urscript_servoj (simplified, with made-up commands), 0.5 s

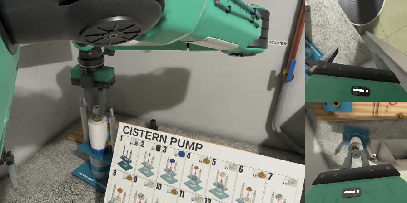R joints 56 60 -73 120 69 -87 -87, 465 -285 1043, 0 0 -100, -58 -82 0, 26. L joints 13 10 -54 116 18 -115 61, 347 2 942, 0 0 -100, 0 100 0, 110. Torso joints 838. Base. Camera -203 -198 1402, 83 -32 -46, -36 -93 0
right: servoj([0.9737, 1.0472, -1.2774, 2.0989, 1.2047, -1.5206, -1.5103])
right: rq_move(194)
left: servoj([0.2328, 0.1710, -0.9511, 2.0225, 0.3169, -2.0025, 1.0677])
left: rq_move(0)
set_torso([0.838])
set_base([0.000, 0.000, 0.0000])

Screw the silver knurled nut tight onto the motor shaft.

right: servoj([0.9661, 1.0417, -1.2822, 2.0909, 1.1952, -1.5119, -1.5190])
right: rq_move(255)
